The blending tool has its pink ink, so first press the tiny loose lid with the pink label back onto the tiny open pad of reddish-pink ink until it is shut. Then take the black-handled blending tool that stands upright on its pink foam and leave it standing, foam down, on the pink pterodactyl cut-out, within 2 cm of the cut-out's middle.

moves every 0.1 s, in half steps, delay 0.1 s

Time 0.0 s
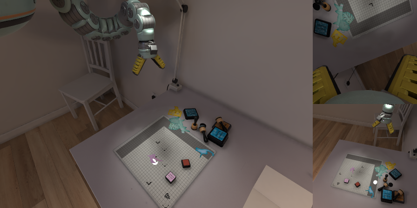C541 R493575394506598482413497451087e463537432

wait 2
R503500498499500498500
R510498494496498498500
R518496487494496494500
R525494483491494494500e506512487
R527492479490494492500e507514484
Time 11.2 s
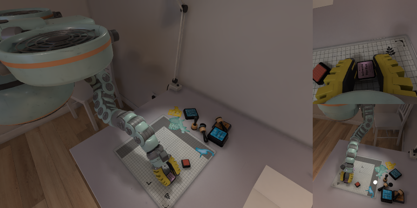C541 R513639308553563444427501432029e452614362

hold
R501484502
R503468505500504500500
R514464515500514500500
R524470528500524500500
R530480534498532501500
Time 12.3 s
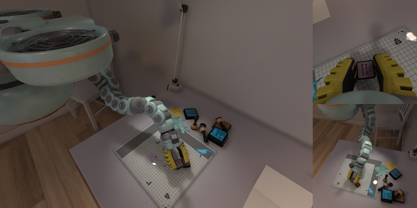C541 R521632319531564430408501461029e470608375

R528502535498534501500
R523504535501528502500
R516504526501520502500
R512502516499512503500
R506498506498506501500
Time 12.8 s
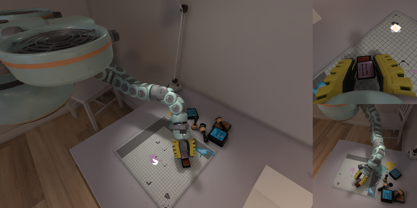C541 R528633328509564424401500489029e490599391

hold
hold
hold
R502504487500502500500
R503508475
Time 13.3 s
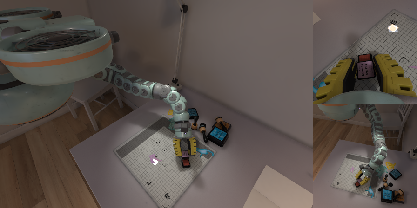C541 R529633329507564423400500491029e490599392

R505506469500502500500
R502508476500502500500
R502506485
R500508496
R500506500
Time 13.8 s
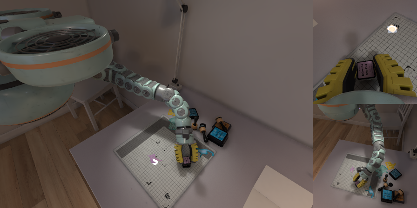C541 R530634323506564423400500492029e493595387

hold
hold
R500502500
hold
R500504500
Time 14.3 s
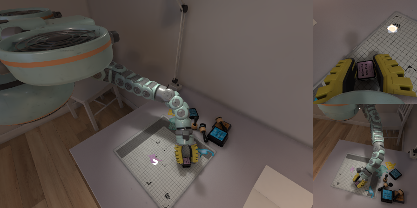C541 R530635323506564423400500492029e493596387

R500506500
R500510500
R500510500
R498512501
R497518502
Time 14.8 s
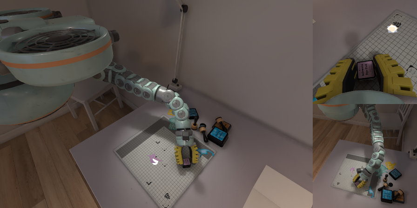C541 R530637323506563423400500492030e493597386

hold
hold
R497506502503500501500
R497496502
R498488501
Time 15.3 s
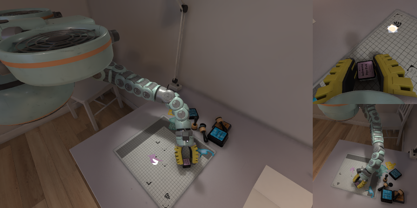C541 R530637323506564423400500492029e493596387

R501482502
R501486506
R499494514
R499500517
R498500513
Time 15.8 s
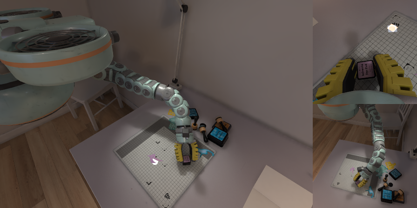C541 R530634325506564423400500492029e493595388

hold
hold
hold
R501506502
R501512502
R500514500
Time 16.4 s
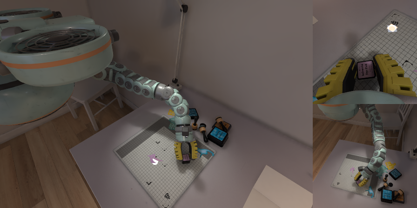C541 R530635326506564423400500492029e493597390

R499512498500500500516
R500508500
hold
hold
hold
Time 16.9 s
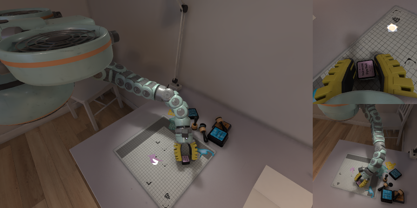C541 R530637326506564423400500492041e493598389

hold
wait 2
R500496500
R500484500e497492499
R500468500e497476499
R500454500e498460501
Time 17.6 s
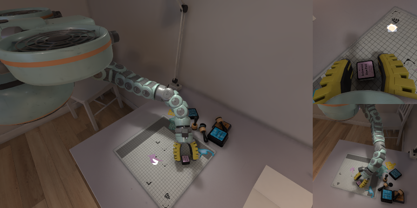C541 R529635326506564423400500492044e492595389

R500450500e501454502
R501456502e500458500
R500458500e500458500
R500458500e500458500
R500460500e500460500
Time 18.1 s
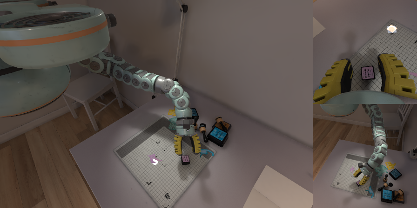C541 R529622326506564423400500492044e492583389

R500462500e500462500
R499468498e499466498
R500482500e499474498
hold
hold
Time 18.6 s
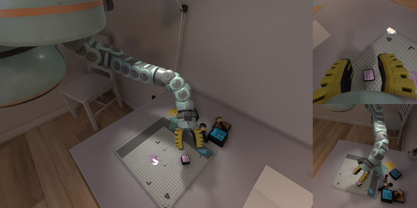C541 R530615326506564423400500492044e492576389

hold
hold
R502498503500500500505
R505498516500496500500
R508500533500492500500
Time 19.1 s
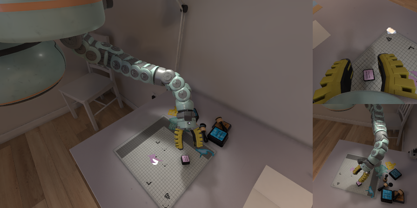C541 R530615327506564423400500492044e492576390

R513500556500488500500
R515500575500484500500
R521500588497480499500
R520502595498478501500
R521504600500478500500
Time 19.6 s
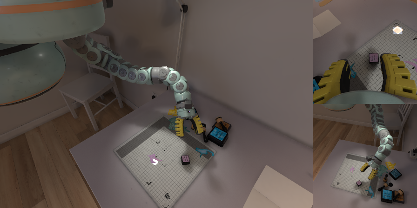C541 R534615344517563424402500478050e485586399

R523502600500478500500
R521502597500480500500
R522500594500480500500
R518502587501482502500
R518500576500484500500
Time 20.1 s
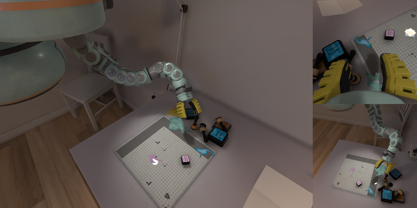C541 R539615371532563429409500459050e482591411

R513500556500488500500
R507502535500492500500
R503502517
hold
hold
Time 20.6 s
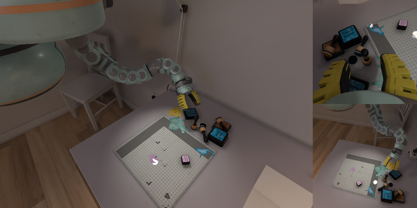C541 R542615382537563432412500452050e482592415

hold
R506514487500500500486
R513530476
R520542464
R523548460
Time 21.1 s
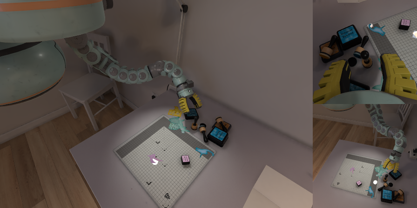C541 R544619378537563432412500452050e483592415

R520540464
R514526473e514498492
R506514487e509502495
R504502495e502502496
hold
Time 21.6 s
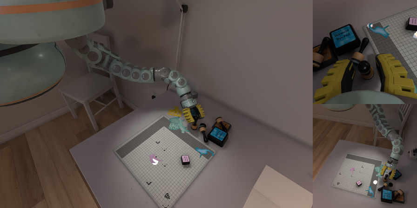C541 R547627371537563432412500452038e487591413

R500498500500500500472
R500500500
hold
hold
hold
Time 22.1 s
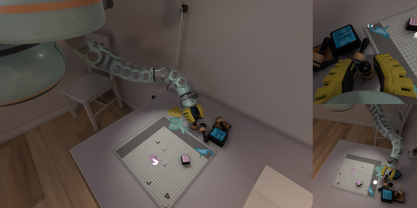C541 R548627371537563432412500452023e487591413

hold
hold
hold
hold
hold
R500482500
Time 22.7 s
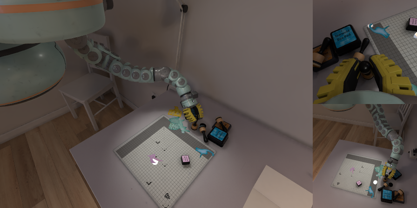C541 R548627371537563432412500452017e487591413

R496464498
R483452484500502500500
R463456466
R441476449
R427498437498504501500
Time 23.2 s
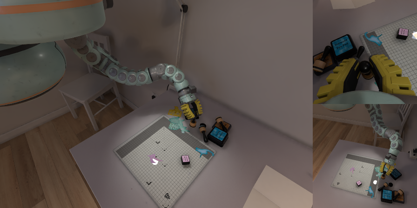C541 R542617367537563432412501453017e484591408

R419510432
R416512431501504502500e426518421
R415510430501504502500
R414512428501506502500
R415510430
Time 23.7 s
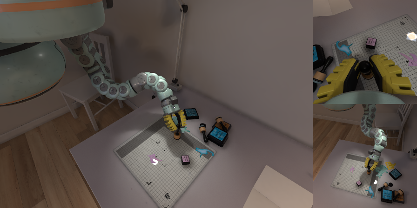C541 R518618347534563430410500456017e461598385

R417510429500504500500
R422510433500504500500
R430508442500504500500
R447506455500504500500
R465504470
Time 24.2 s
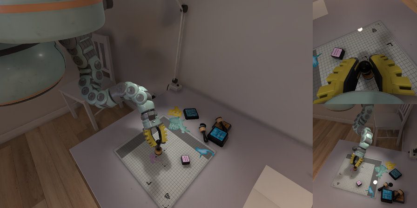C541 R500620332532563429409500459017e445599375

R483500484
hold
R500500500
hold
R500502500
R500512500
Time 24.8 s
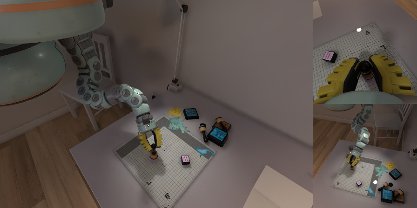C541 R497621329531563429409500460017e441599373

R500522500
R498524501
R500518500
R500510500
hold
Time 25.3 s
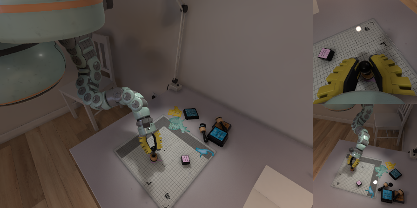C541 R497625329531563429408500460017e440601373

hold
hold
R500502500500500500518
hold
hold
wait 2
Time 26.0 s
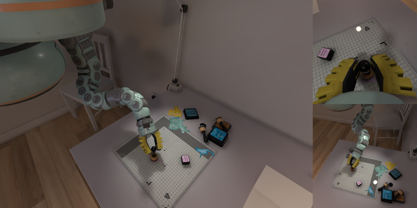C541 R496626329531563429409500460030e440601374

hold
R499494503500500500540
R496488512500500500540
R489478525499500498540e492500510
R484468535496500498536
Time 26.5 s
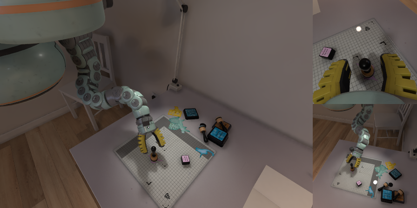C541 R496624331532562429409500460055e440601374

R481462542
R481462542495500499500
R484468535
R488478526
R493486516
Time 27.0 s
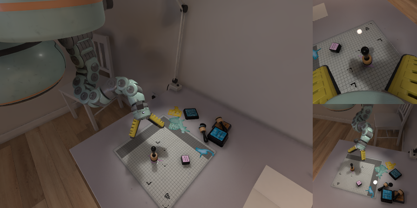C541 R491614342533559426409500459087e436599378

R494496506498502501500
R498498501
hold
hold
hold
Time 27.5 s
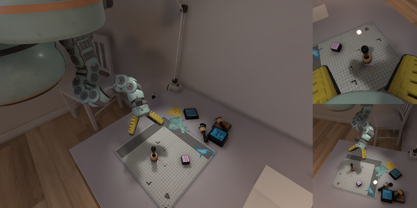C541 R491613342532559426408500460087e436598378

hold
hold
hold
hold
hold
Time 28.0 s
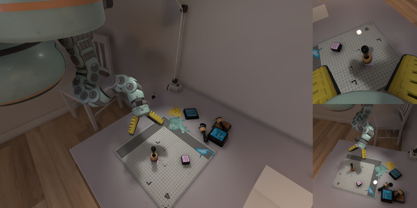C541 R491613342532559426408500460087e436598378

hold
hold
hold
hold
hold
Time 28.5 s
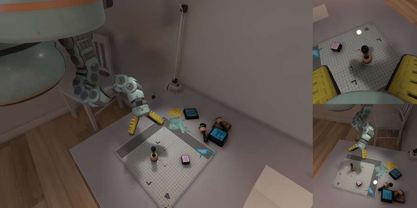C541 R491613342532559426408500460087e436598378

done
